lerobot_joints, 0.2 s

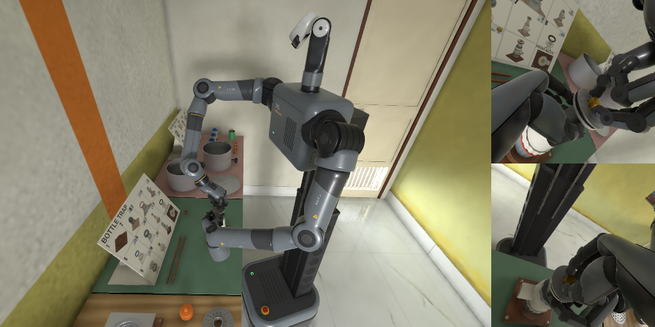R joints 83 43 -126 91 -33 47 53, 368 -77 220, -1 0 -100, -83 56 0, 14, tips 17 32 123, 25 62 124, 6 62 124, -13 40 62. L joints 12 19 -41 74 109 -54 -9, 370 -75 164, -63 -76 -17, -78 60 20, 13, tips 16 -25 123, 25 -65 125, 6 -45 63, -14 -43 57. Torso joints 877. Base. Camera 501 663 930, -28 -79 -54, -95 30 4
{"right_j1.pos": 83.0, "right_j2.pos": 43.4, "right_j3.pos": -126.1, "right_j4.pos": 90.5, "right_j5.pos": -32.9, "right_j6.pos": 47.2, "right_j7.pos": 52.8, "right_grip.pos": 14, "right_thumb_x.pos": 16.7, "right_thumb_y.pos": 31.8, "right_thumb_z.pos": 122.9, "right_index_x.pos": 24.9, "right_index_y.pos": 62.0, "right_index_z.pos": 124.0, "right_middle_x.pos": 5.6, "right_middle_y.pos": 62.2, "right_middle_z.pos": 123.9, "right_ring_x.pos": -13.2, "right_ring_y.pos": 40.2, "right_ring_z.pos": 61.9, "left_j1.pos": 12.3, "left_j2.pos": 19.3, "left_j3.pos": -41.0, "left_j4.pos": 73.9, "left_j5.pos": 109.0, "left_j6.pos": -54.2, "left_j7.pos": -9.2, "left_grip.pos": 13, "left_thumb_x.pos": 16.3, "left_thumb_y.pos": -25.5, "left_thumb_z.pos": 123.3, "left_index_x.pos": 25.1, "left_index_y.pos": -64.8, "left_index_z.pos": 124.5, "left_middle_x.pos": 5.6, "left_middle_y.pos": -44.9, "left_middle_z.pos": 63.1, "left_ring_x.pos": -13.6, "left_ring_y.pos": -43.2, "left_ring_z.pos": 56.5, "t1.pos": 877.5, "forward.pos": 0.0, "left.pos": 0.0, "turn_left.pos": 0.0}

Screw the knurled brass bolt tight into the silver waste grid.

{"right_j1.pos": 79.8, "right_j2.pos": 52.7, "right_j3.pos": -125.7, "right_j4.pos": 100.2, "right_j5.pos": -28.7, "right_j6.pos": 29.0, "right_j7.pos": 65.9, "right_grip.pos": 0, "right_thumb_x.pos": 18.7, "right_thumb_y.pos": 44.6, "right_thumb_z.pos": 119.7, "right_index_x.pos": 25.0, "right_index_y.pos": 57.1, "right_index_z.pos": 122.9, "right_middle_x.pos": 5.6, "right_middle_y.pos": 56.1, "right_middle_z.pos": 121.8, "right_ring_x.pos": -13.2, "right_ring_y.pos": 40.2, "right_ring_z.pos": 58.9, "left_j1.pos": 12.4, "left_j2.pos": 19.3, "left_j3.pos": -40.9, "left_j4.pos": 73.7, "left_j5.pos": 109.1, "left_j6.pos": -54.3, "left_j7.pos": -9.2, "left_grip.pos": 0, "left_thumb_x.pos": 18.9, "left_thumb_y.pos": -38.3, "left_thumb_z.pos": 120.3, "left_index_x.pos": 24.1, "left_index_y.pos": -53.8, "left_index_z.pos": 121.3, "left_middle_x.pos": 5.6, "left_middle_y.pos": -44.4, "left_middle_z.pos": 63.7, "left_ring_x.pos": -13.5, "left_ring_y.pos": -43.3, "left_ring_z.pos": 56.5, "t1.pos": 877.4, "forward.pos": 0.0, "left.pos": -0.3, "turn_left.pos": 0.0}
